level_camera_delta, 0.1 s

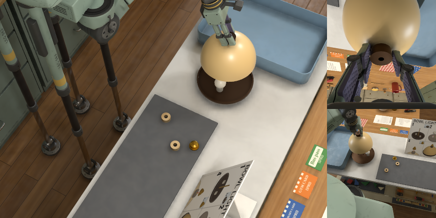R 157 1357 1085, 36 93 -10, 26 0 97, 37. Camera 2452, -3 86 52, 100 4 0

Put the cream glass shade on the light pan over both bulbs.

R500535500500500500491
